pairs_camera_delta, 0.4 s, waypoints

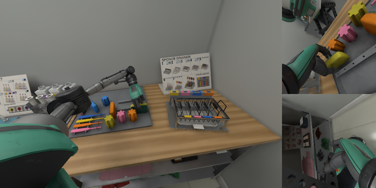R 248 676 231, -41 -43 81, 73 37 57, 96, tips 15 -12 123, 21 106 124, 4 106 125, -13 107 122, -28 104 102. L -14 72 614, 34 76 56, -8 -57 82, 42, tips 15 -18 124, 23 -75 125, 6 -75 125, -10 -40 66, -21 -39 60. Base. Head 32 28. Camera 1285, -8 -81 -58

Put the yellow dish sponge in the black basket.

R: position x=+0 y=-1 z=+0 thumb thumb_x=+0 thumb_y=+0 thumb_z=+0 index index_x=+0 index_y=+0 index_z=+0 middle middle_x=+0 middle_y=+0 middle_z=+0 ring ring_x=+0 ring_y=+0 ring_z=+0 little little_x=+0 little_y=+0 little_z=+0 | L: position x=+0 y=+0 z=+0 rotation rx=+0.6 ry=-0.7 rz=-0.3 grip=-32 thumb thumb_x=+0 thumb_y=-13 thumb_z=+0 index index_x=+0 index_y=+11 index_z=+0 middle middle_x=+0 middle_y=+11 middle_z=+0 ring ring_x=+0 ring_y=+0 ring_z=+0 little little_x=+0 little_y=+0 little_z=+0 | base forward=+0 left=+0 turn_left=-0.1 | head pan=-0.1 tilt=+0.0
